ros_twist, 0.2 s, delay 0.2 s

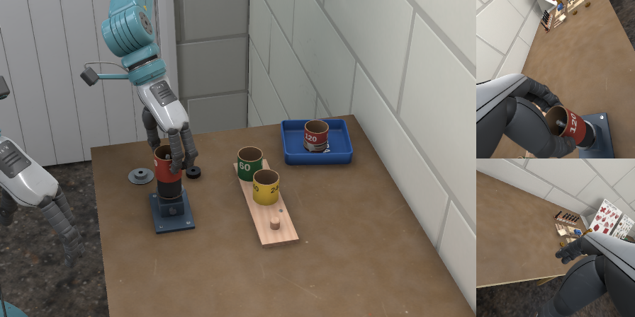R 565 -103 262, 0 0 -100, 100 0 0, 96, tips 15 -12 123, 21 106 124, 4 106 125. L 496 250 125, 0 0 -100, -97 24 0, 41, tips 15 -18 124, 24 -73 126, 6 -73 125. Base. Camera 1141 -562 916, -42 67 -61, 85 53 0

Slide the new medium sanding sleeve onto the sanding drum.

right_twist: {linear: {x: 0.000, y: 0.000, z: 0.000}, angular: {x: 0.00, y: 0.00, z: 0.00}}
right_gripper: {position: 0.096}
right_thumb: {thumb_x: 0.000, thumb_y: 0.000, thumb_z: 0.000}
right_index: {index_x: 0.000, index_y: 0.000, index_z: 0.000}
right_middle: {middle_x: 0.000, middle_y: 0.000, middle_z: 0.000}
left_twist: {linear: {x: -0.005, y: -0.001, z: -0.060}, angular: {x: 0.00, y: 0.00, z: 0.00}}
left_gripper: {position: 0.026}
left_thumb: {thumb_x: 0.000, thumb_y: 0.000, thumb_z: 0.000}
left_index: {index_x: 0.000, index_y: 0.000, index_z: 0.000}
left_middle: {middle_x: 0.000, middle_y: 0.000, middle_z: 0.000}
cmd_vel: {linear: {x: 0.000, y: 0.000}, angular: {z: 0.00}}
